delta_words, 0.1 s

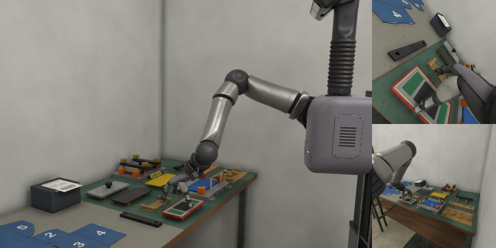R -23 419 1053, 0 100 0, -89 0 46, 81, tips 13 -11 103, 20 89 104, 5 89 106, -8 34 55. Base. Camera 1307, 0 15 99, 100 -2 0

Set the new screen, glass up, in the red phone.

R left 52 up 17 away 38 tipaway 0t500500500i500499500m500500500r500500500 B500500500
